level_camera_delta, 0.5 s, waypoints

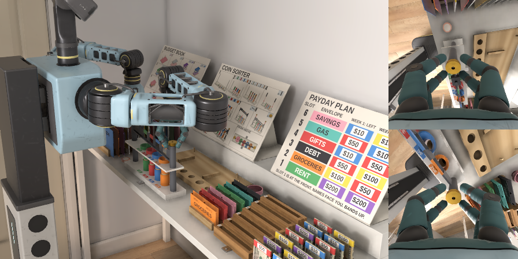R -71 592 1541, 0 100 -1, 100 0 -3, 24, tips 19 -20 131, 19 20 131, -19 19 131, -19 -20 131. L -226 591 1797, 0 100 0, 93 0 38, 23, tips 19 20 131, 19 -20 131, -19 -19 131, -19 19 131. Base. Camera 788, 0 34 94, 100 0 0

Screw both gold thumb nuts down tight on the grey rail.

R501500500500350502491t500504500i500495500m500496500r500504500 L500499500501360500490t500495500i500505500m500506500r500495500 B500500500
